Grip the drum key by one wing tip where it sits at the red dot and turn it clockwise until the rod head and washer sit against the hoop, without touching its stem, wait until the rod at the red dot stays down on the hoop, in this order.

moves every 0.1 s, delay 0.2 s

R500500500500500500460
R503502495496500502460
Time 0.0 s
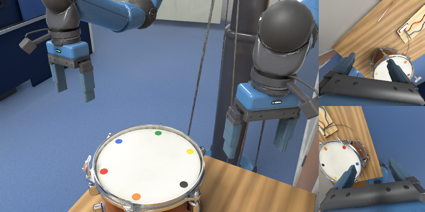C535 R447599410502599487420509560094e486570481 L543597356496600493402494479094e582568425

R508505488491500505460
R516509480486499508500
R522511471481499511460 L501499501
R525514467482499511460
R526514467486498510464
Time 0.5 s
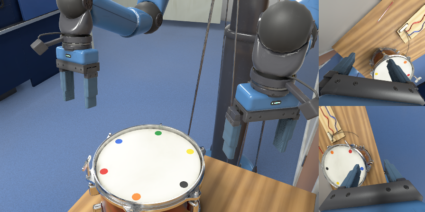C535 R453603401491594467418512557054e493578486 L543597356496600493402494479094e582568425

R522512473490498507500
R516510481495499504500
R509506489
R504502496499499500500
hold
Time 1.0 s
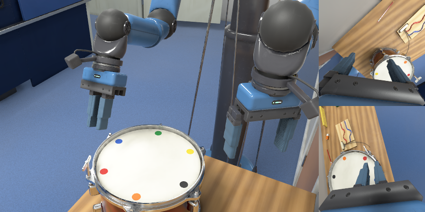C535 R464609388481586453416510553018e502581487 L543597356496600493402494479094e582568426

hold
hold
hold
hold
R498507494502500500500
R496513488503499500500
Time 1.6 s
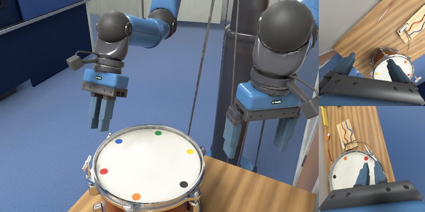C535 R464609388482586453416511552018e502581487 L543597356496600493402494479094e582568426

R495516485503498500500
R495519485504498500500
R496518487503498500500
R497514490502498500500
R498510494
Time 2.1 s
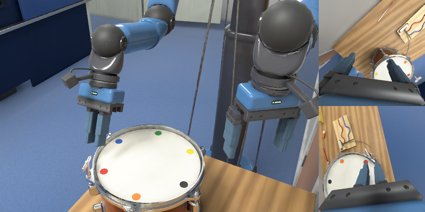C535 R461617381483589458414508551018e499574480 L543597356496600493402494479094e582568426

R499506498501500500500
R500503500
hold
hold
R501500500500500500497
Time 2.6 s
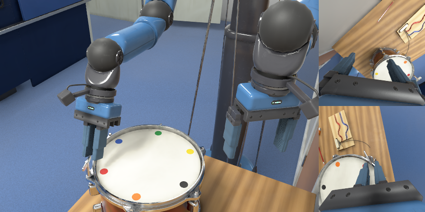C535 R461622379484590459414507550018e498572477 L543597356496600493402494479094e582568426

hold
hold
hold
R500499501500500500497
hold
R500500501500500500497
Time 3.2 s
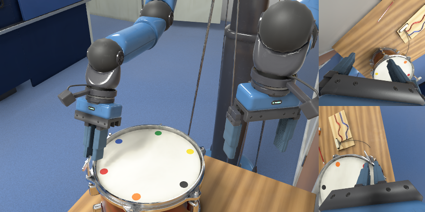C535 R461622378484590459414507550012e498572477 L543597356496600493402494479094e582568425

R500500500
R500500500500500500497
hold
R499500501500500500500
R501500500
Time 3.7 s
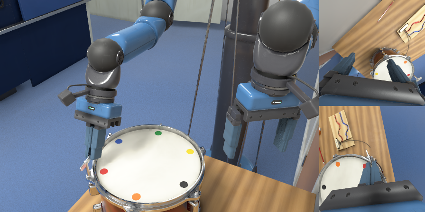C535 R461622378484590459413507550004e498572477 L543597356496600493402494479094e582568426

R503500500500501499500
R505500498498510495496
R508499496496521490500
R509499493495531485500
R509498491493538481509
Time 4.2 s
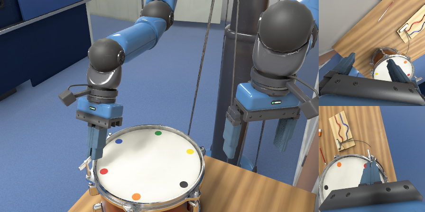C535 R462622378484590459420513559003e499572477 L543597356496600493402494479094e582568426

R507498490492540480500
R506498489493540480509 L500500500
R503498489493540480500
R500498489493539481509
R498498489494538482500
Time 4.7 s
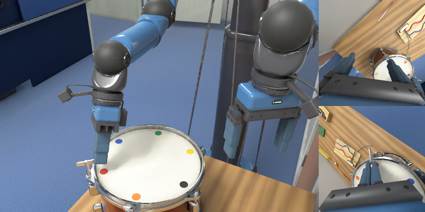C535 R466621373486590459487539591006e499567472 L543597356496600493402494479094e582568426

R497498490494538483500
R495498490494538483500 L500500499
R493499491494539482500
R491499493493540482500
R490499494493541482500
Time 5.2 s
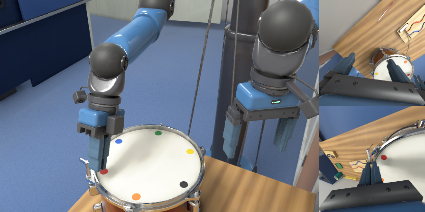C535 R464620367486590459563540566007e497559466 L543597356496600493402494479094e582567425

R489499496493541481500
R488499498492542481500
R488500500492542482500
R489500502492542481500
R489500504492542481497
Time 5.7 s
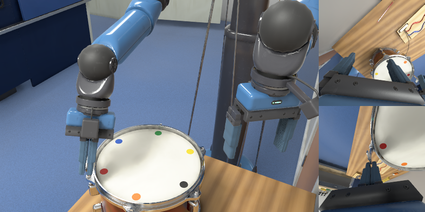C535 R458619365485589458599514493005e494553464 L543597356496600493402494479094e582568425

R490499505493542481500
R491499507494542481500
R492500509494542481509
R495500510493542481497
R497500511493541481500
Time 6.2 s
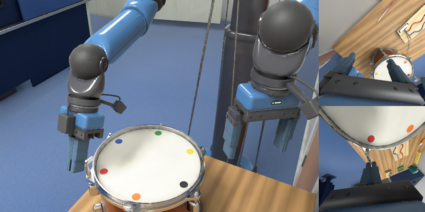C535 R453620368483590459561477424004e492555466 L543597356496600493402494479094e582568425

R500500511492540481500 L501499501
R501501512492540482497
R503501512493539483500
R504502510493538483500
R506502508492538482509
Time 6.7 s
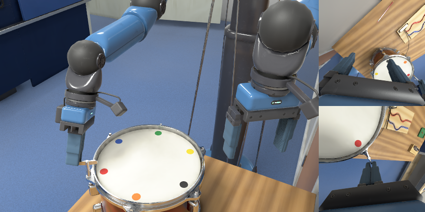C535 R451620374482590460481457412005e493564472 L543597356496600493402494479094e582568425

R508502508492538482500
R509503507492539482500
R510503505492540481500
R511503504493541480500
R512502502493540481500
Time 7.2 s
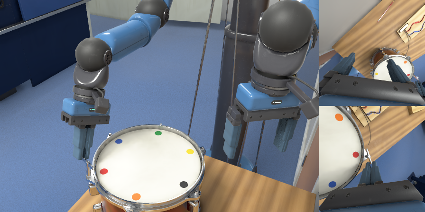C535 R455621378483590459416465459006e496571477 L543597356496600493402494479094e582568425

R510501500494533484500
R507501499496525488500
R503501499498514494509
R501500500
hold
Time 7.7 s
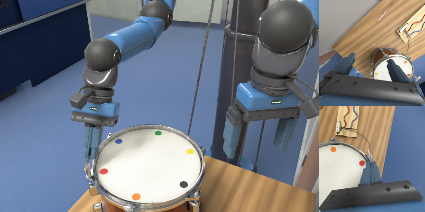C535 R460622379484590459402492519004e498572478 L543597356496600493402494479094e582568425

hold
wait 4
R500499501
hold
hold
R500499501500500500512
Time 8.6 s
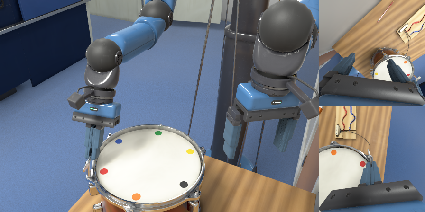C535 R460622379484590459402492520004e498572478 L543597356496600493402494479094e582568425

hold
hold
R500500500
hold
hold
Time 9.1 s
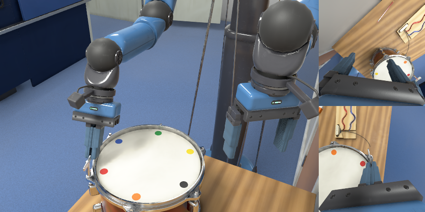C535 R460622379484590459402492520008e498572478 L543597356496600493402494479094e582568425

R500498501
R501493503500497501500
R502488506501492504500
R502490505504478510500
R502494503506464516500
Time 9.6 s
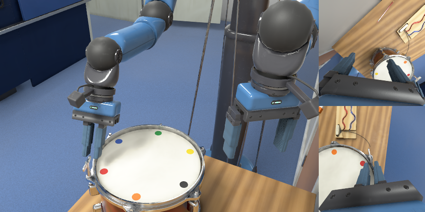C535 R460620380484590459402490517016e498574479 L543597356496600493402494479094e582568425

R501497501508456520500
R500499500509452522500
R500499500509450522500
R500500500508450522500
R501499500508451523500
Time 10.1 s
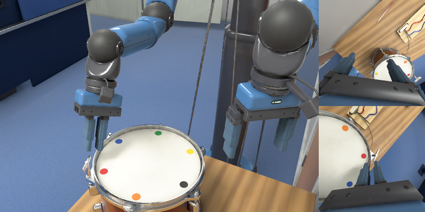C535 R461618381484590460426462444016e498574479 L543597356496600493402494479094e582568425

R501499500508451523500
R501499500509450522500
R500500500509450522500
R500500500508450523500
R500500500508450523500
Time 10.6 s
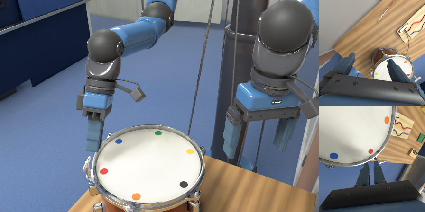C535 R461617381484590459521463410016e498574479 L543597356496600493402494479094e582568425

R500500501509451523500
R501499501509451523500
R501499500509450522500
R501500500509450522500
R500500500508451523500
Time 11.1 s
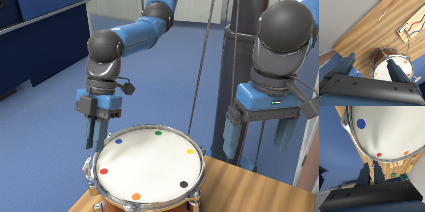C535 R461617381484590459594502467016e499574479 L543597356496600493402494479094e582568425

R500500500508451523500
R500499500509450523500
R501499500509450523500
R501499500508451522500
R500500501508451522500
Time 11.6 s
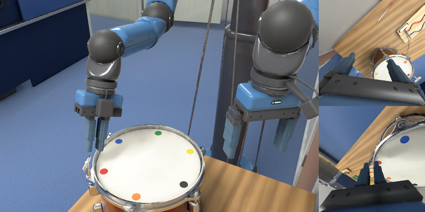C535 R461618381484590459571539559016e499574479 L543597356496600493402494479094e582568425

R500500501509450523500
R500500500509450523500
R501499500508450523500
R501499500508451522500
R500501499508454521500
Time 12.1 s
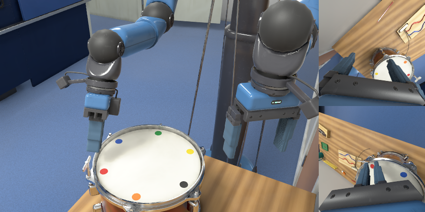C535 R461618381484590459475536590016e499574479 L543597356496600493402494479094e582568425

R499504498507459519500
R499509497505472513500
R498512495502486506500
R499507496501495502500
R500502499
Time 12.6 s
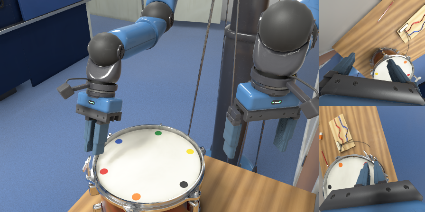C535 R461621379484590459415508552016e498573478 L543597356496600493402494479094e582568425

hold
hold
R500499501499500500497
R500500501500500500496
hold
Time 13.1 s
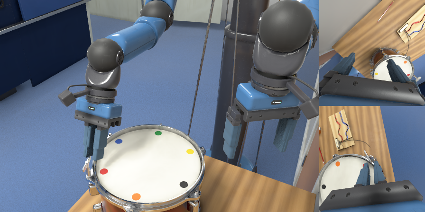C535 R461622379484590459413507549016e498572478 L543597356496600493402494479094e582568425

hold
R500499500500500500497
R500499500
R500499500499500500497
hold
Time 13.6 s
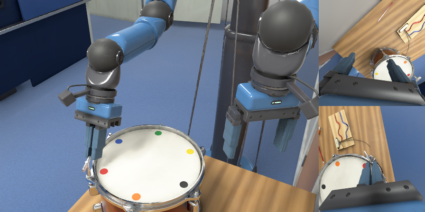C535 R461622379484590460413507550008e498572477 L543597356496600493402494479094e582568425

hold
R501500500
R503500499500502499500
R505500497498512494500
R508500495496524488500
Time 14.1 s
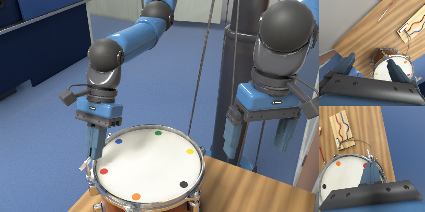C535 R462622378484590459414508550004e498572478 L543597356496600493402494479094e582568425

R509499493494533484500
R508499491493539481500
R506498490493541480509
R504498489494540481500
R502498489494539481500
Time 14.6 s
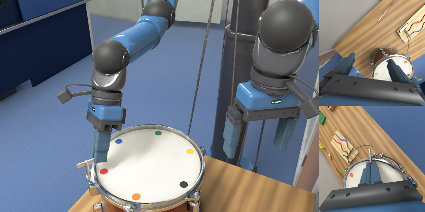C535 R465621375485590459467535588005e499570475 L543597356496600493402494479094e582568425

R500498489493538481500
R498498489493538482509
R496499490494538483500
R494499491494538483500
R493499492494539482500
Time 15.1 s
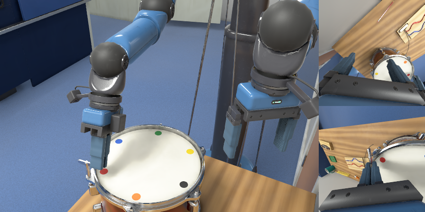C535 R465620368486590459546543578007e498562469 L543597356496600493402494479094e582568425

R491499493494541481500
R489499494493542481500
R489499496492542482500
R489500498492542482500
R488500500492542481500
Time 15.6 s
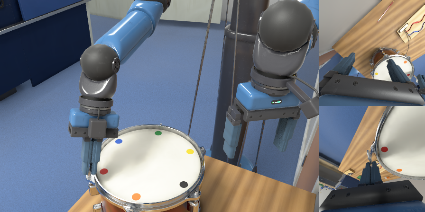C535 R460620365485590458596523514006e495554464 L543597356496600493402494479094e582568425

R488500503492542481500
R489499504493542481497
R491499506494542481500
R492499508494542481500
R493500510493542481509
